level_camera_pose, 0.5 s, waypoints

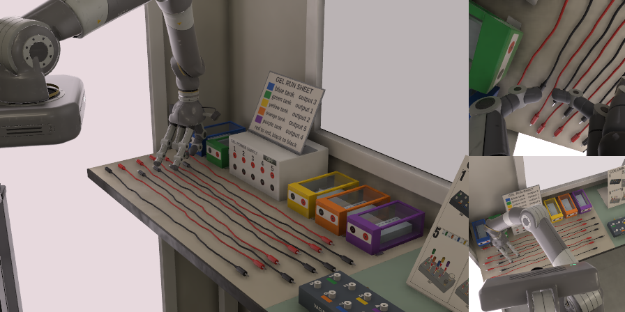R -146 768 1973, -2 100 -4, -49 -4 -87, 14, tips 0 -20 158, 30 122 159, 0 18 160, -30 122 159. Base. Camera 1590, -1 36 93, 100 1 0
R463692743498600496451496413014t500500500i500500500m500500500r500500500 B500500500

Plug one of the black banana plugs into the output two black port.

R463701743498600496451496413014t500500499i500503497r500503497
